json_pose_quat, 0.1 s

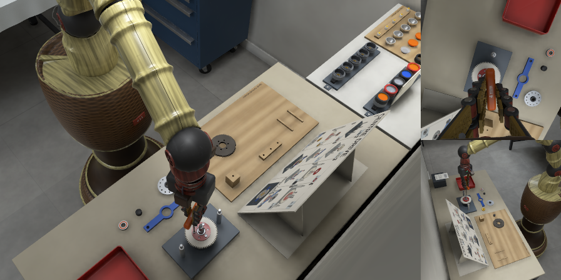R 666 -245 205, 1 -1 -100, -98 -22 -1, 15. Base. Camera 908 -507 1039, -34 45 -83, 79 61 1
{"arm": {"position": [0.666, -0.245, 0.205], "rotation": [0.001, 0.780, -0.626, 0.006], "gripper": 0.015}, "base": [0.000, 0.000, 0.000]}

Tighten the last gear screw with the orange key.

{"arm": {"position": [0.666, -0.245, 0.203], "rotation": [0.001, 0.579, -0.815, 0.004], "gripper": 0.000}}
